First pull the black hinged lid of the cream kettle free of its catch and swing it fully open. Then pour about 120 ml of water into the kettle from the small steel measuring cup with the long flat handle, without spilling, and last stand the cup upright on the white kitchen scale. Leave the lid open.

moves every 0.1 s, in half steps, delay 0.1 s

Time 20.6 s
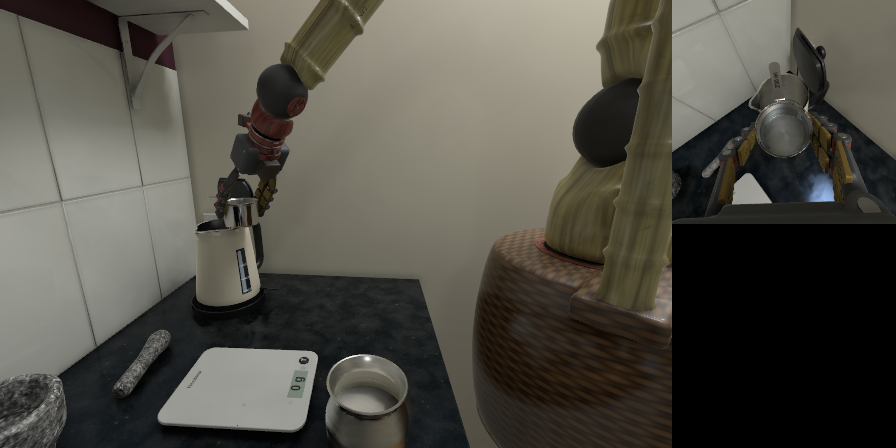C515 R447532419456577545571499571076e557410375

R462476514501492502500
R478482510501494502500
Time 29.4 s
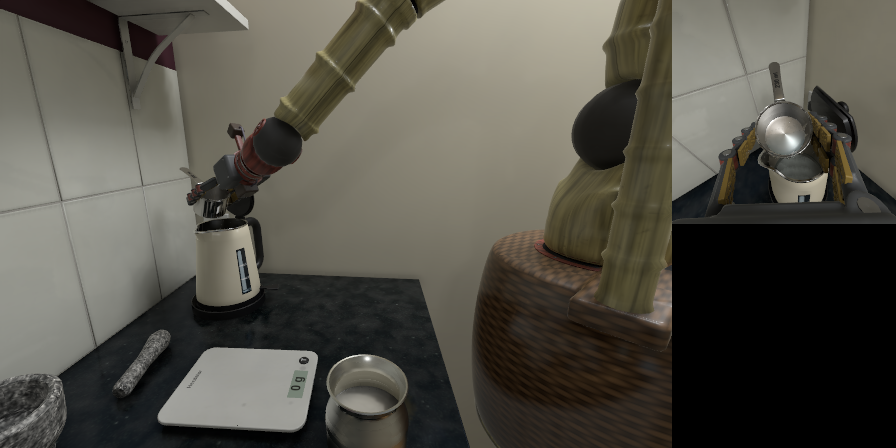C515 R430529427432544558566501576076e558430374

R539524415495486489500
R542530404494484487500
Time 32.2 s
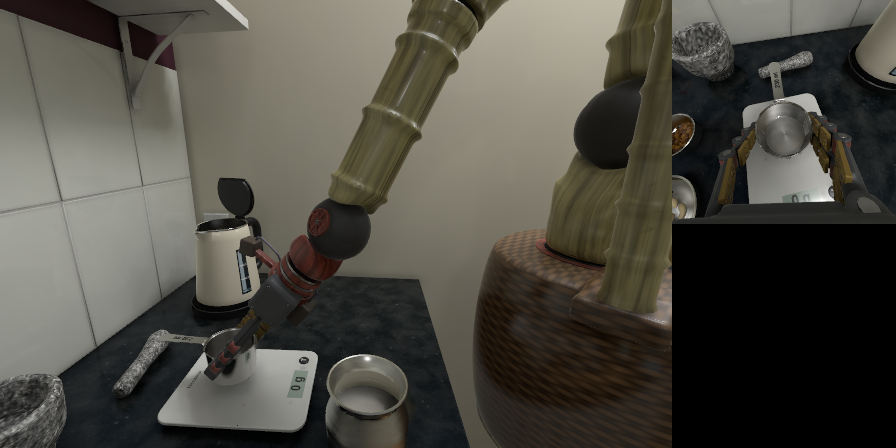C515 R458579360438577516525500597076e559439358

R506514504500498500500e485512501
R507522505e479516502
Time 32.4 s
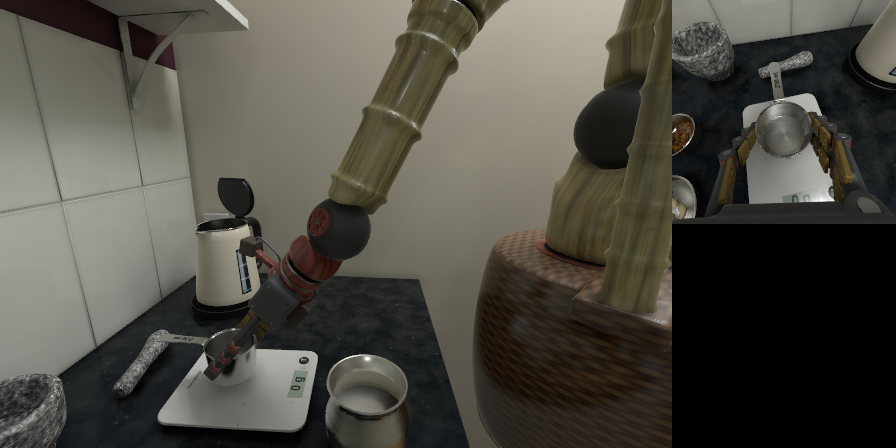C515 R459580360438577516525500597076e558440359

R505524506
R506518504
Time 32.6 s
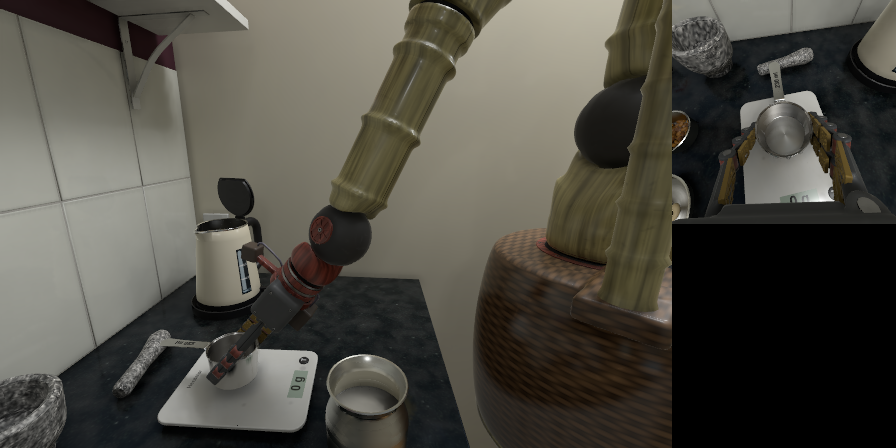C515 R459583361438577516524500597076e557442359

R505508502
R504500500
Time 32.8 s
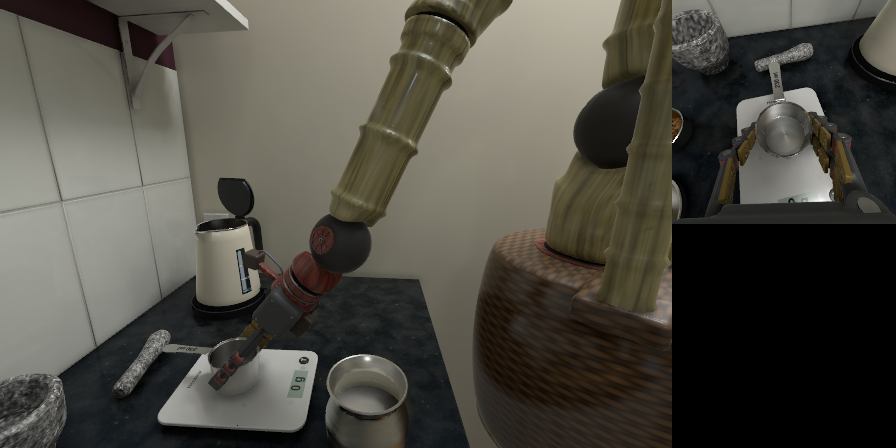C515 R459585361438577516524500597076e556443359

hold
hold
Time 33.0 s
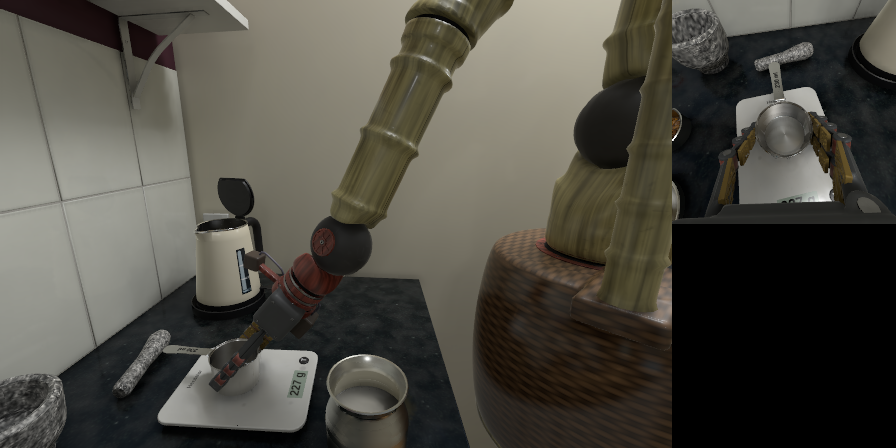C515 R459585361438577516524500597076e556443359

R504500500499500498520
hold
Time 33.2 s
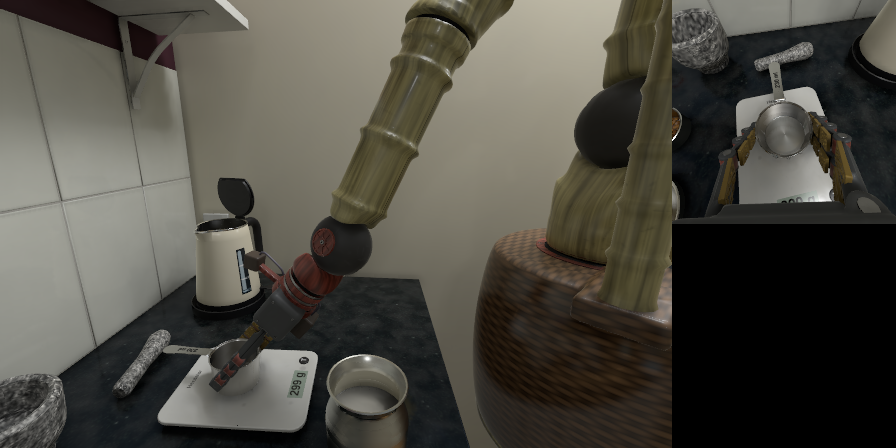C515 R459585361438577516524500597076e556443359

hold
hold
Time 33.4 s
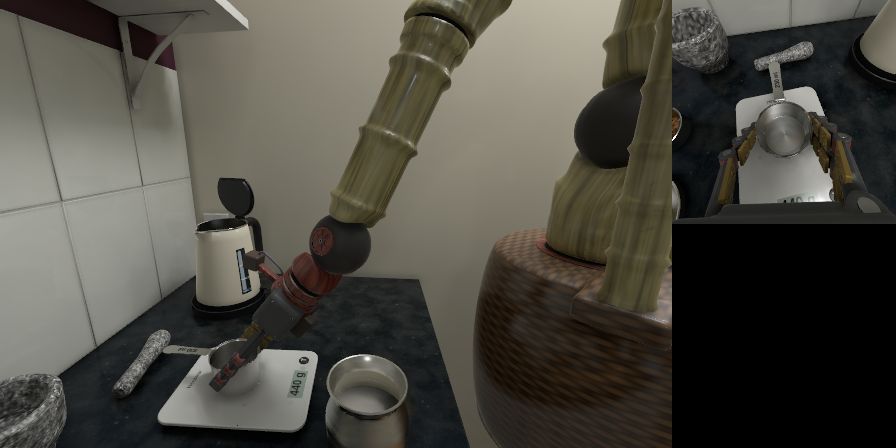C515 R459586361438577516524500597079e556443359

hold
hold
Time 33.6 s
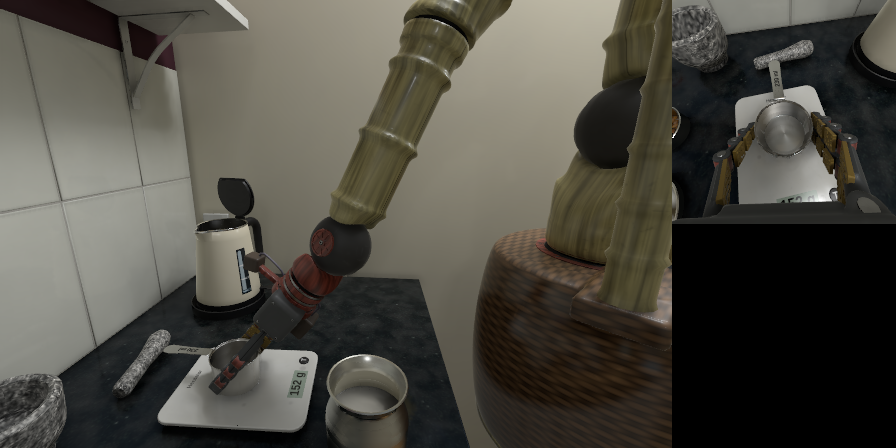C515 R459586361438577515524500597093e556443359

R504494500
R508488498
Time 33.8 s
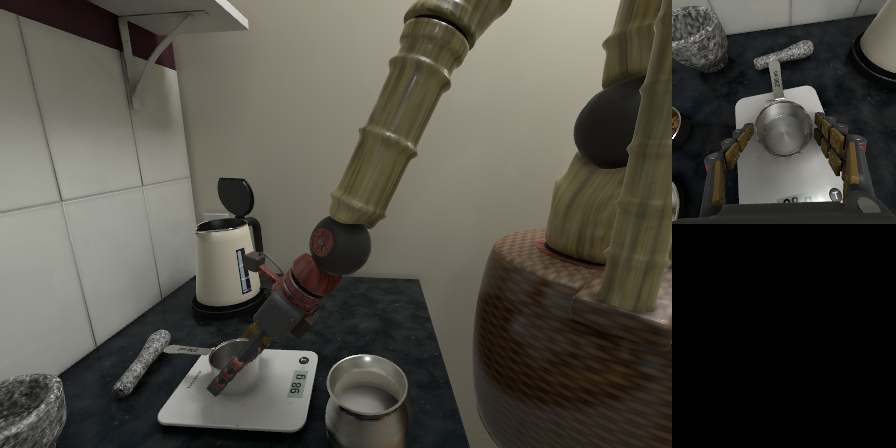C515 R459586361438577515524500597096e556443359

R512476497
R522456494
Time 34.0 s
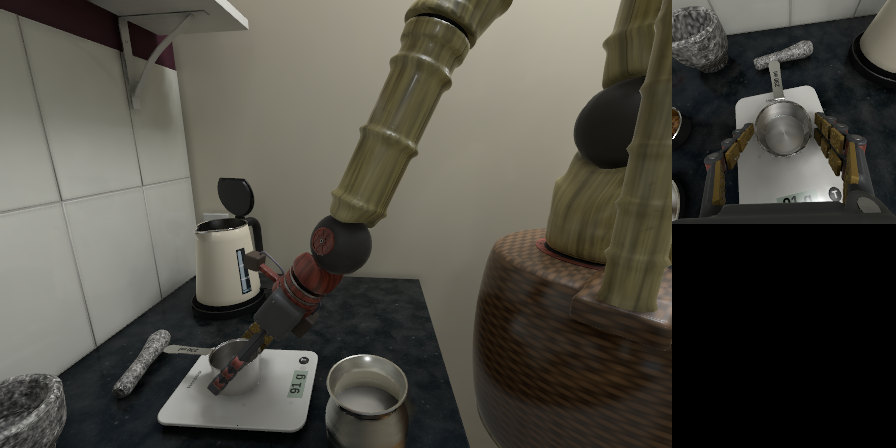C515 R460585361438577515524500597096e557441359

R532438493
R538422491
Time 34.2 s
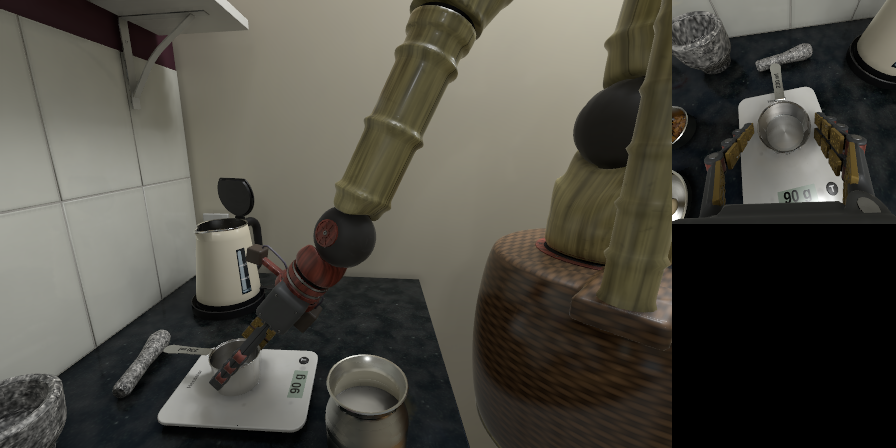C515 R462580360438577515524500597096e561436359

R539412490
R533406491500500500500
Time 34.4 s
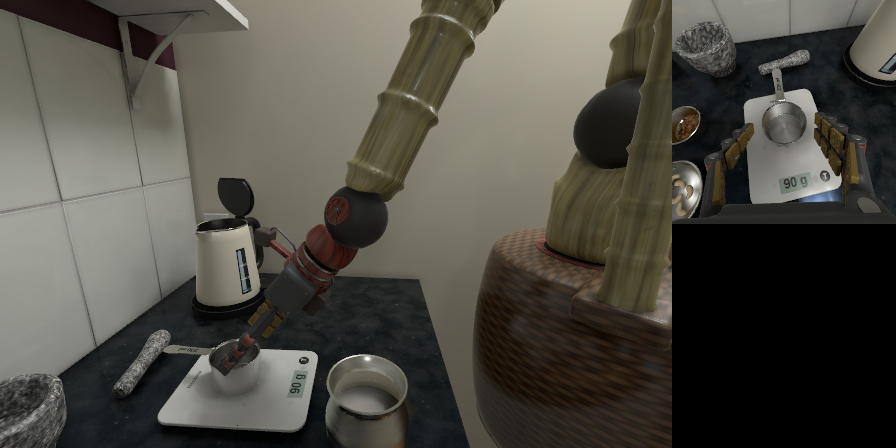C515 R465574360438577515524500597096e564432359

R526410494
R516432497
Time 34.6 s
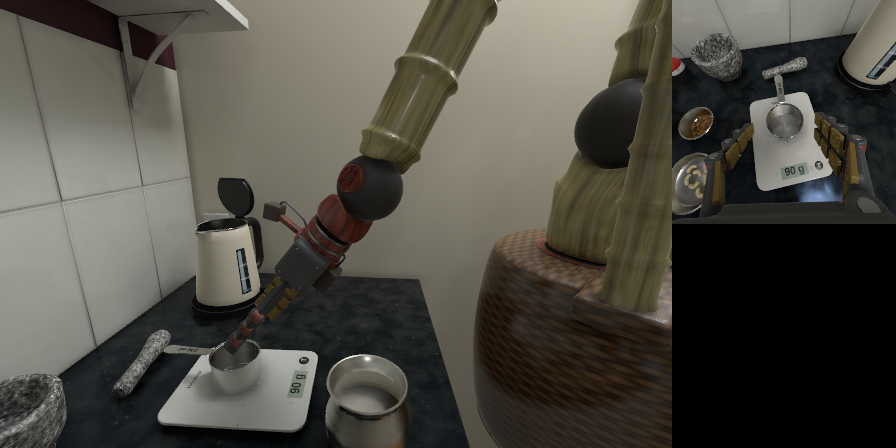C515 R469564359438577515524500597096e569424359

R508456498
R504476498
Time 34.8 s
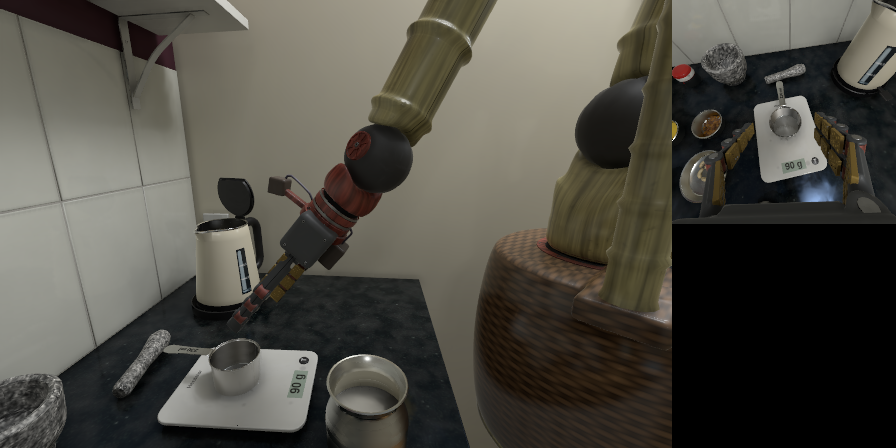C515 R471556358438577515524500597096e573418360

hold
hold
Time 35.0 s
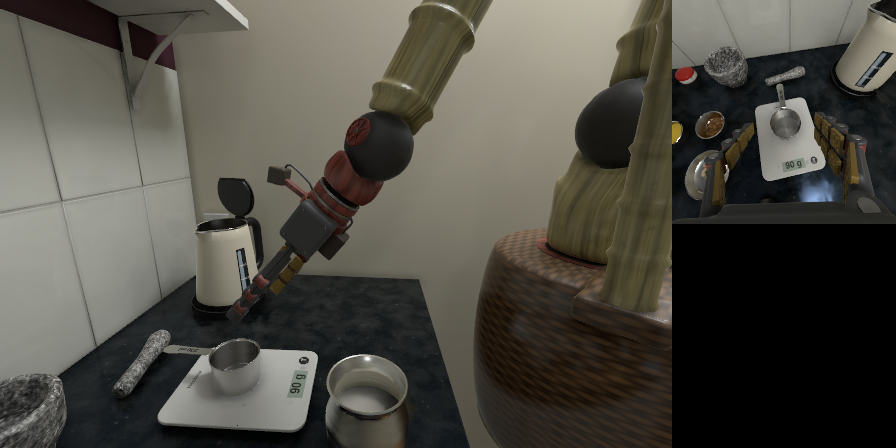C515 R471554358438577515524500597096e573415360

hold
hold
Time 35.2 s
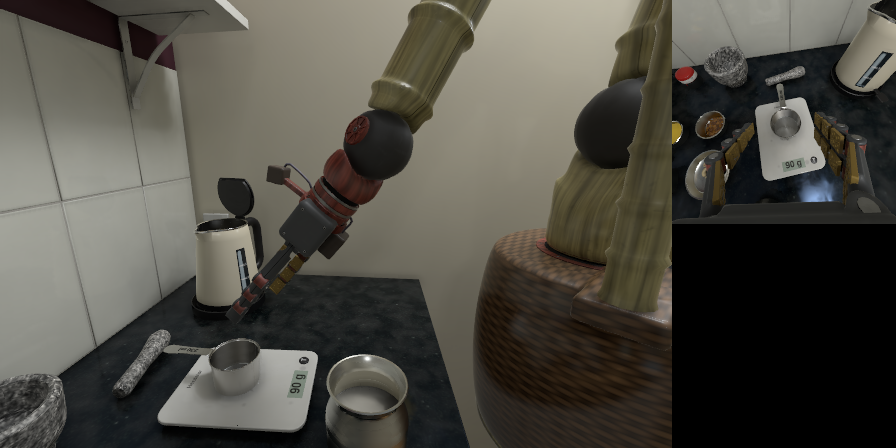C515 R471554358438577515524500597096e573415360

R503496501
hold
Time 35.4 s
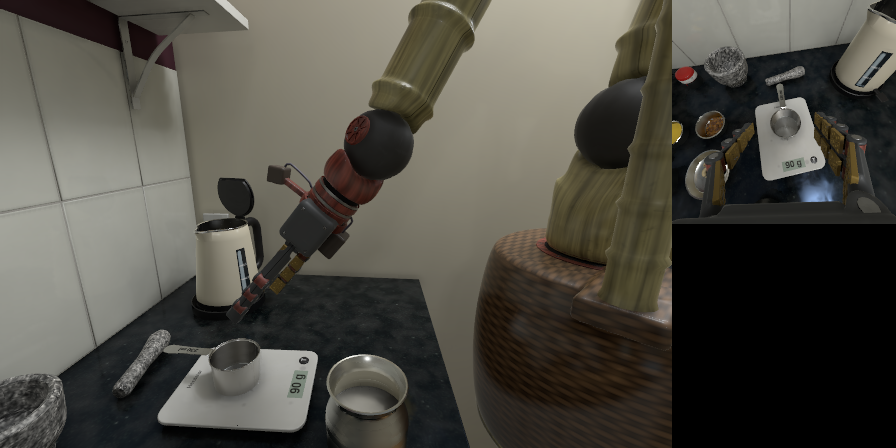C515 R471554358438577515524500597096e573415360

hold
hold
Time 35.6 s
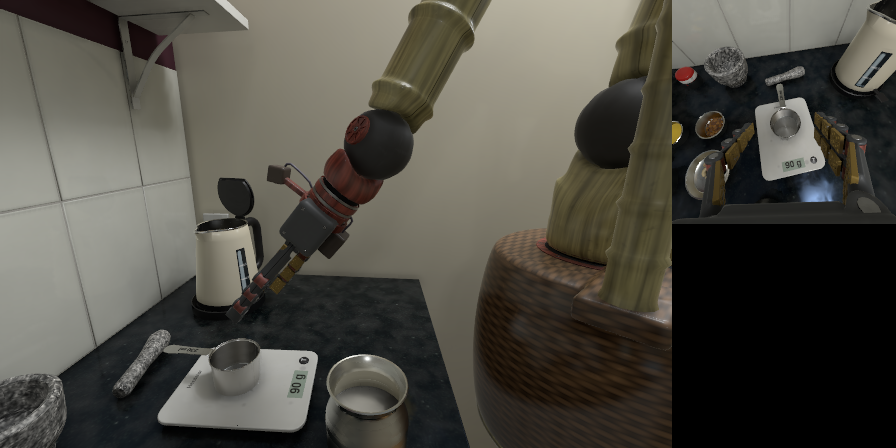C515 R471554358438577515524500597096e573415360

hold
hold
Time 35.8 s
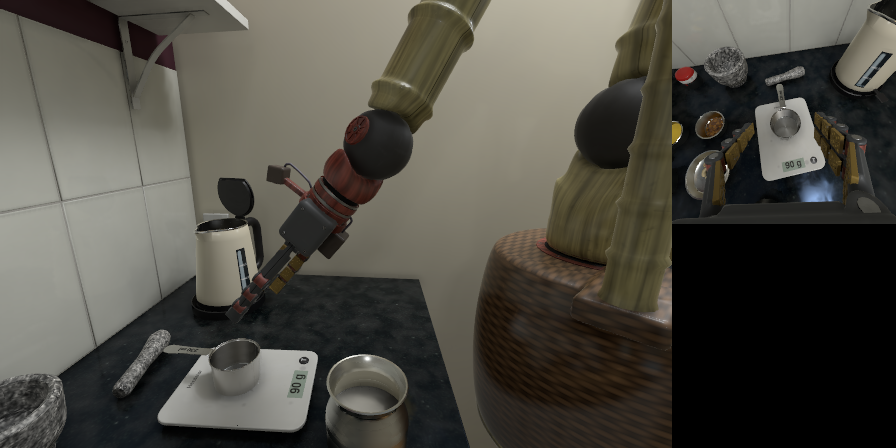C515 R471554358438577515524500597096e573415360

hold
hold
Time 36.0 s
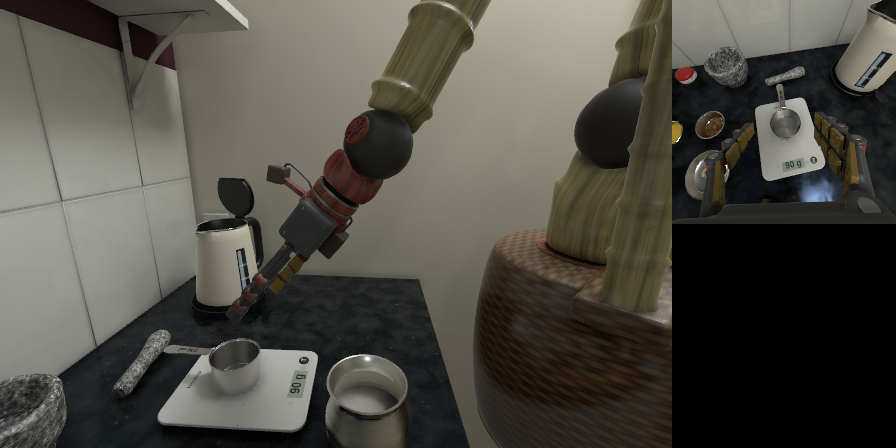C515 R471554358438577515524500597096e573415360

hold
hold
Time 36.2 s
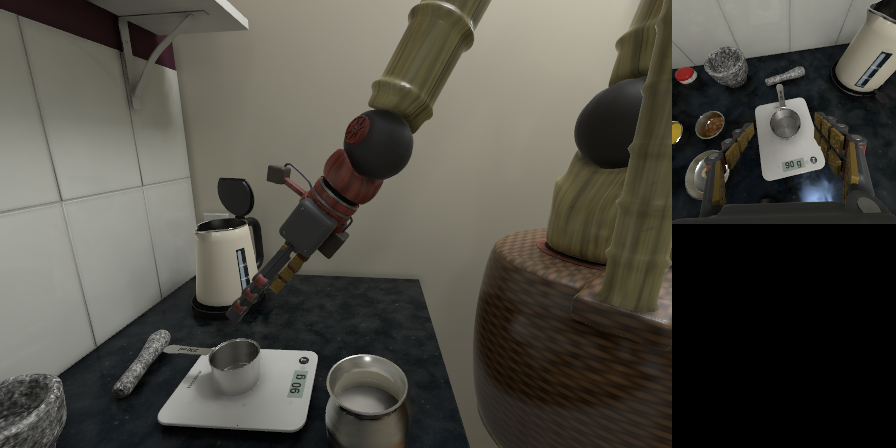C515 R471554358438577515524500597096e573415360

hold
hold
